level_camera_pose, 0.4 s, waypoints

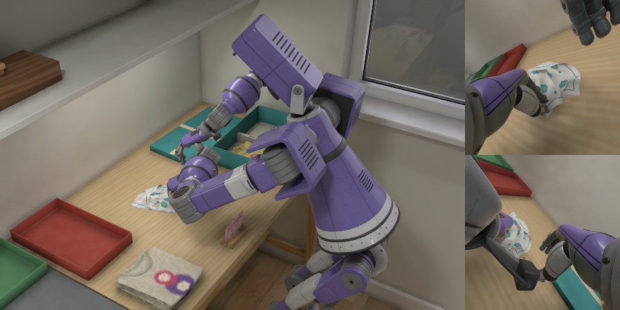R -155 1173 1721, -4 100 0, -99 -4 11, 48, tips 15 15 125, 21 78 125, 4 78 125, -12 79 122. L -196 1265 1606, -3 100 0, 100 3 5, 0, tips 16 -37 125, 22 -49 125, 3 -45 125, -13 -47 122. Base. Camera 1281, 0 55 83, 100 0 0
R461793680496600500401496511048t500500500i500500500m500500500r500500500 L451816651497600500600503505000t500500500i500500500m500500500r500500500 B500500500

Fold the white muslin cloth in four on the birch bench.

R461793680497600500401497511048 L450817651497600500600503505000t504464482i496520490m503508495
